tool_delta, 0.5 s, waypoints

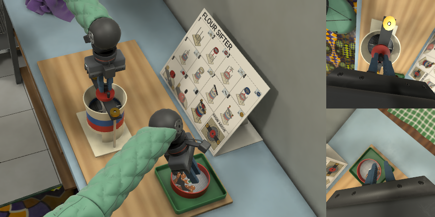R 181 1211 872, 46 88 -9, -19 0 -98, 20. L -90 1154 1145, 0 100 0, 91 0 41, 15. Base. Camera 1369, 6 73 68, 100 -7 0

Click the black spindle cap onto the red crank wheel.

R500500500500500500500 L500500513500500500486 B500500500
